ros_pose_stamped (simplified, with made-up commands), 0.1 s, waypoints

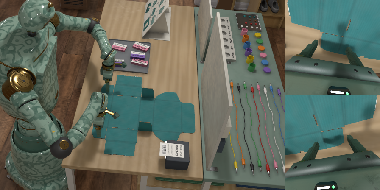R 406 -142 46, 1 5 -100, 0 -100 -5, 90. L 405 172 47, 1 -5 -100, 0 -100 5, 90. Base. Camera 611 -1272 1476, 0 70 -72, 100 7 6
right_pose: {position: {x: 0.4059, y: -0.1417, z: 0.0460}, orientation: {x: -1.000, y: -0.002, z: -0.004, w: 0.025}}
right_gripper: {position: 0.0900}
left_pose: {position: {x: 0.4052, y: 0.1719, z: 0.0466}, orientation: {x: 1.000, y: 0.001, z: 0.007, w: 0.027}}
left_gripper: {position: 0.0897}
base: {forward: 0.0000, left: 0.0000, turn_left: 0.000}

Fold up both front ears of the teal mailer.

right_pose: {position: {x: 0.4049, y: -0.1372, z: 0.0128}, orientation: {x: -1.000, y: -0.005, z: -0.003, w: 0.024}}
left_pose: {position: {x: 0.4045, y: 0.1700, z: 0.0136}, orientation: {x: 0.999, y: 0.000, z: 0.004, w: 0.034}}
base: {forward: 0.0003, left: 0.0002, turn_left: 0.000}
